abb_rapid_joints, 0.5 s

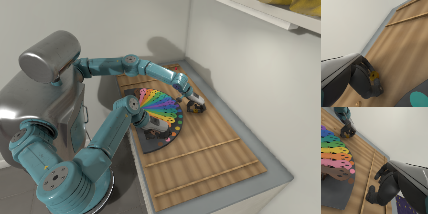R joints 132 47 -98 120 73 -80 75, 559 -169 124, 0 0 -100, 100 0 0, 13, tips 17 27 107, 17 67 108, 6 43 74. L joints 111 8 -104 42 82 -51 34, 785 101 7, 0 0 -100, -99 12 0, 11, tips 18 -27 106, 18 -64 108, 6 -43 71. Torso joints 124. Base. Camera 538 -632 719, 5 74 -67, 100 -6 1
T_ROB_R: MoveAbsJ [132.3,46.6,-97.9,119.6,73.4,-79.8,75.0], vmax, fine, tool0;
T_ROB_R: g_MoveTo 12.8;
T_ROB_R: Set_thumb [17.4,27.2,106.7];
T_ROB_R: Set_index [17.3,66.5,107.7];
T_ROB_R: Set_middle [6.3,43.5,73.8];
T_ROB_L: MoveAbsJ [111.4,8.0,-103.7,42.0,81.8,-51.1,34.2], vmax, fine, tool0;
T_ROB_L: g_MoveTo 11.4;
T_ROB_L: Set_thumb [17.6,-27.3,106.0];
T_ROB_L: Set_index [17.7,-63.9,107.6];
T_ROB_L: Set_middle [6.5,-43.4,71.0];
Set_torso [124.1];
Set_base [0.0,0.0,0.0];

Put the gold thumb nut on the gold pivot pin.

T_ROB_R: Set_thumb [17.0,27.4,106.7];
T_ROB_R: Set_index [16.9,66.8,108.0];
T_ROB_R: Set_middle [6.3,43.5,74.0];
T_ROB_L: MoveAbsJ [113.1,8.5,-102.8,43.0,82.1,-53.0,34.0], vmax, fine, tool0;
T_ROB_L: g_MoveTo 0.0;
T_ROB_L: Set_thumb [17.6,-29.1,105.0];
T_ROB_L: Set_index [18.1,-60.7,106.2];
T_ROB_L: Set_middle [6.5,-43.5,65.6];
Set_base [0.1,0.1,0.0];
